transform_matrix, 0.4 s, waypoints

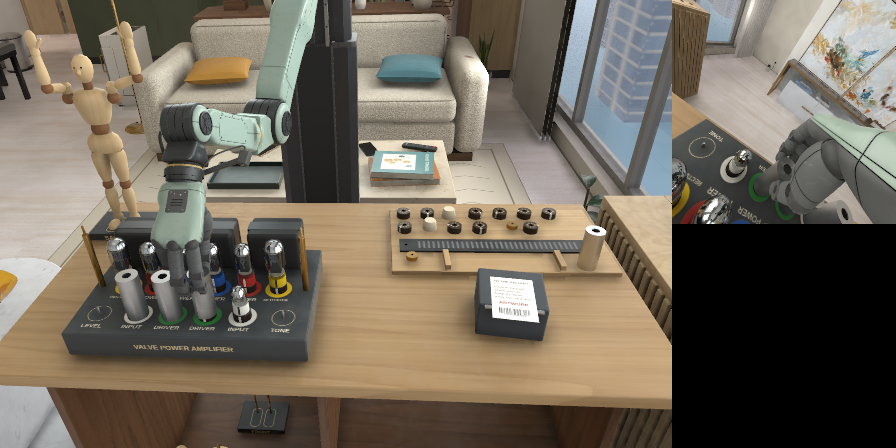R 812 -117 151, 1 1 -100, 100 -1 1, 29, tips 19 32 148, 30 80 150, 7 81 149, -14 52 67. Base. Camera 1511 185 703, -84 -7 -53, -6 100 -4
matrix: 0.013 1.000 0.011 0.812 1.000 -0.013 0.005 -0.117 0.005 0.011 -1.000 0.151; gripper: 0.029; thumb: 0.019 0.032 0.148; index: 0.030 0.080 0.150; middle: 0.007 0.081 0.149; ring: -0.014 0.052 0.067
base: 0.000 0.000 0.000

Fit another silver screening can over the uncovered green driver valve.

matrix: 0.013 1.000 0.011 0.811 1.000 -0.013 0.005 -0.117 0.005 0.011 -1.000 0.132; gripper: 0.014; thumb: 0.024 0.077 0.128; index: 0.027 0.055 0.141; middle: 0.007 0.059 0.139
